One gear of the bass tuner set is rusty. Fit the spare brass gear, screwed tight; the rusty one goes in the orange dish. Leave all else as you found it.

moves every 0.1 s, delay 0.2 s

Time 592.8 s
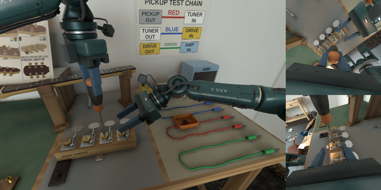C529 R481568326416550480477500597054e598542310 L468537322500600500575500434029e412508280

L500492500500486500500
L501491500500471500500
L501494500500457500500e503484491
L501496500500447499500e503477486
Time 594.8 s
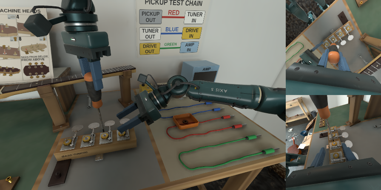C529 R481568326416550480477500597054e598542310 L469534323500600500409500541029e424483263

L500499500500441500500e505496497
L500499500500441500500e500501501
L499500500500441500500e498502502
L499500500500441500500e501500500
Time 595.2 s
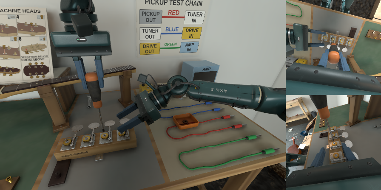C529 R481568326416550480477500597054e598542310 L469534323500600500409500458029e426481262

L500500499500440500500e502499500
L500499500500440500500e501500500
L501499500500440500500e500500501
L501500500500441500500
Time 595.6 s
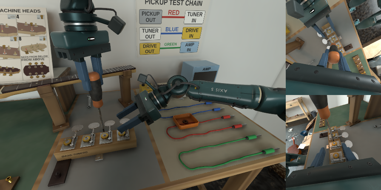C529 R481568326416550480477500597054e598542310 L468534323499600500472500404029e426481262

L501500499500440500500
L501500499500444500500
L500500500500458500500
L499500500500476500500
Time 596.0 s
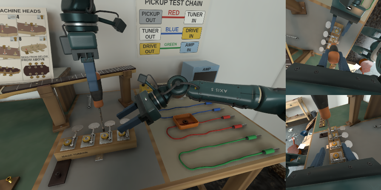C529 R481568326416550480477500597054e598542310 L469534323499600500553500415029e431479259

L500499500500490500500
hold
hold
L499500500500500500500
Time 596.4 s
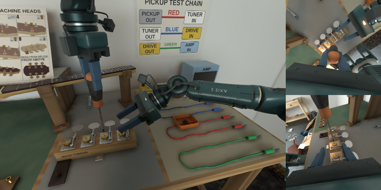C529 R481568326416550480477500597054e598542310 L469534323500600500577500436029e433478258

L499501500
L500504500
L500507500
L500507500
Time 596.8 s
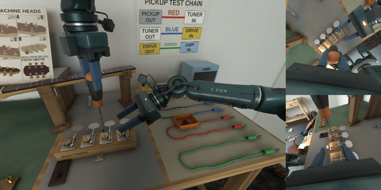C529 R481568326416550480477500597054e598542310 L469534323500600500577500436029e432478258

L500506500
L500505500
L500505500500502500500
L500504500500515500500
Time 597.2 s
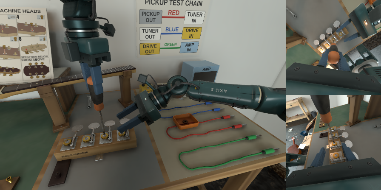C529 R481568326416550480477500597054e598542310 L469537323500600499577500436029e432478259

L500503500500530500500
L500503501500546499500
L499503501500556499500
L499503501500561499500
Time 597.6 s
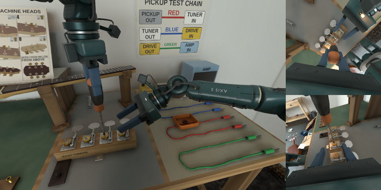C529 R481568326416550480477500597054e598542310 L469537323499600499548500412029e428480261

L500502501500562500500
L500502501501563500500
L500502501501564500500
L500502501500563499500
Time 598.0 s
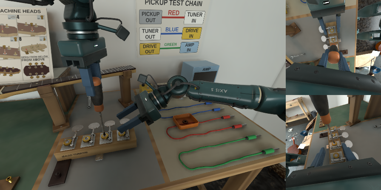C529 R481568326416550480477500597054e598542310 L469537323499600500463499407029e421486266

L500502501500563500500e490514509
L500502501501562500500
L500502500501563500500
L500502501501563500500
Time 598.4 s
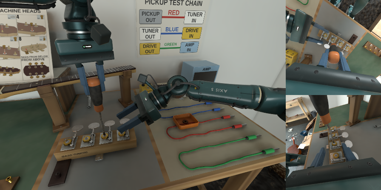C529 R481568326416550480477500597054e598542310 L469537323499600500404499470029e417492270

L500502501500562500500
L500502501500563500500e494513508
L500502500501562500500
L500502500501563500500
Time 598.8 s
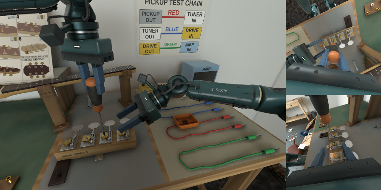C529 R481568326416550480477500597054e598542310 L469537323500600500417500556029e414498274

L500502500501564500500
L500502501500563500500
L500502500500563500500
L500502500501563500500e498505502
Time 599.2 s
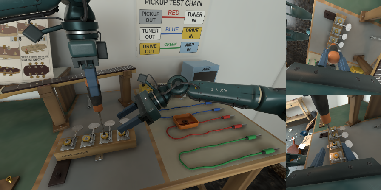C529 R481568326416550480477500597054e598542310 L469537323500600500491500600029e413503277

L500502500501563500500e498501499
L500502500501562500500e499498498
L500502500500563500500e499501500
L500503500500563500500e499500499
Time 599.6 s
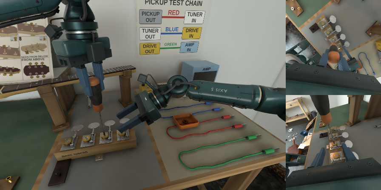C529 R481568326416550480477500597054e598542310 L469537322500600500571500570029e412504278

L499503500500564500500e498503501
L499503500500564500500
L499503500500561500500
L500503500500553500500e499510505
